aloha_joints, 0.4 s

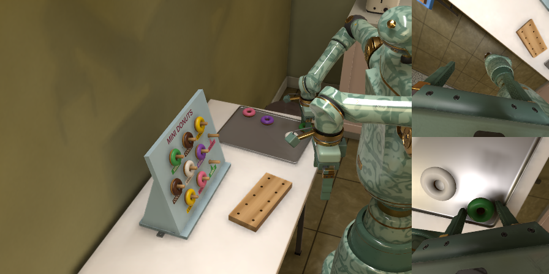R joints 6 85 -44 122 75 -67 58, 271 -409 17, 0 -1 -100, 7 -100 1, 66. L joints 11 133 6 113 164 -98 51, 359 386 434, 0 0 -100, 0 -100 0, 110. Torso joints 327. Base. Camera 580 1348 1279, 5 -80 -60, -100 -3 -4
[0.192, 2.325, 0.101, 1.969, 2.856, -1.717, 0.883, 1.00, 0.101, 1.478, -0.759, 2.127, 1.307, -1.167, 1.020, 0.60, 0.327, 0.000, 0.000, 0.000]

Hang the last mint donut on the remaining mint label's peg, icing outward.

[0.192, 2.325, 0.101, 1.969, 2.856, -1.717, 0.883, 1.00, 0.103, 1.479, -0.759, 2.128, 1.309, -1.169, 1.020, 0.51, 0.327, 0.000, 0.000, 0.000]
